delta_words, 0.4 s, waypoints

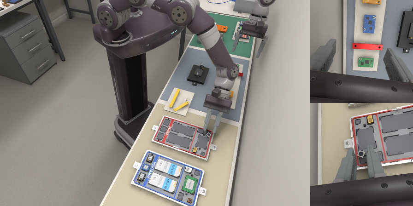R 208 651 462, -27 70 -66, -93 0 38, 24. L 407 537 799, -11 97 -23, -88 2 48, 94. Camera 1550, 0 74 67, 100 0 0

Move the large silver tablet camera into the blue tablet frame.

R left 2 up 11 near 7 tipaway 5 ccw 20 tipright 3 L right 0
